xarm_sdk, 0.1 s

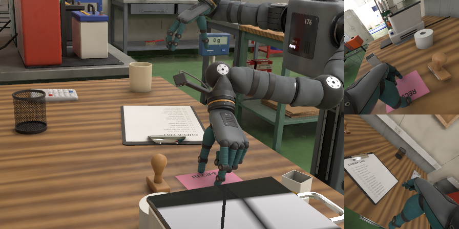R 406 -170 190, 0 0 -100, 100 0 0, 96, tips 15 -12 123, 21 106 124, 4 106 125, -13 107 122, -28 104 102. L 584 345 16, 26 2 -96, 3 -100 -2, 37, tips 15 -10 125, 15 -80 126, 6 -44 73, -10 -40 65, -21 -39 59. Camera 993 1083 423, -37 -87 -32, -92 38 4
right.set_servo_cartesian([405.7, -169.5, 190.0, -179.9, 0.0, 90.0])
right.set_gripper_position(850)
right.move_thumb(14.9, -12.0, 123.1)
right.move_index(21.1, 105.6, 124.2)
right.move_middle(3.9, 106.3, 125.3)
right.move_ring(-12.6, 106.7, 121.6)
right.move_little(-28.1, 104.4, 102.2)
left.set_servo_cartesian([583.6, 344.9, 15.5, -179.1, -15.2, 1.2])
left.set_gripper_position(328)
left.move_thumb(15.4, -9.7, 124.7)
left.move_index(14.9, -79.8, 125.6)
left.move_middle(6.0, -43.6, 73.2)
left.move_ring(-10.0, -40.1, 65.3)
left.move_little(-21.4, -38.9, 58.9)

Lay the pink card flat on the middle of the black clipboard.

right.set_servo_cartesian([406.0, -169.4, 189.8, -179.9, 0.0, 90.0])
left.set_servo_cartesian([583.5, 344.4, 13.5, -179.0, -15.1, 1.1])
left.set_gripper_position(199)
left.move_thumb(14.6, -12.4, 125.0)
left.move_index(14.8, -75.9, 125.4)
left.move_middle(6.0, -43.6, 71.0)
left.move_ring(-10.0, -41.1, 62.3)
left.move_little(-21.4, -39.9, 56.9)
